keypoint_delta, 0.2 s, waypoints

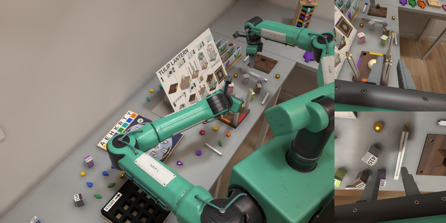R 426 1069 1343, 13 99 -6, 37 1 93, 41. L 280 970 985, 53 51 68, 78 1 -62, 27. Base. Camera 1176, -1 73 68, 100 1 0

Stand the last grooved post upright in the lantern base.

R497511539487501501509499490 L500500500 B500500500
